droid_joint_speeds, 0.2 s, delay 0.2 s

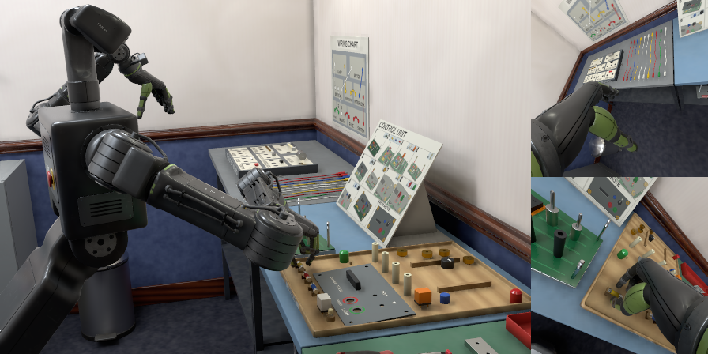R joints 57 42 -74 122 29 -96 86, 445 -152 29, -2 -1 -100, 97 -25 -1, 10, tips 15 29 124, 15 64 125, 6 43 75, -10 40 66, -22 39 60. L joints 109 104 -65 117 86 -99 29, 300 501 321, 0 0 -100, -94 -35 1, 96, tips 15 12 123, 21 -106 124, 4 -106 125, -13 -107 122, -28 -104 102. Torso joints 358. Base. Camera -176 -1339 579, 40 88 -25, 90 -42 -5

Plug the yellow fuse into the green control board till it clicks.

[0.00, 0.00, 0.00, -0.01, -0.01, 0.01, 0.00, 0.91, 0.000, 0.013, 0.000, 0.001, -0.012, 0.000, 0.000, 0.000, 0.000, 0.000, 0.000, 0.000, 0.000, 0.000, 0.000, 0.00, 0.00, 0.00, 0.00, 0.00, 0.00, 0.00, 0.00, 0.000, 0.000, 0.000, 0.000, 0.000, 0.000, 0.000, 0.000, 0.000, 0.000, 0.000, 0.000, 0.000, 0.000, 0.000, 0.000, 0.000, 0.000, 0.00]
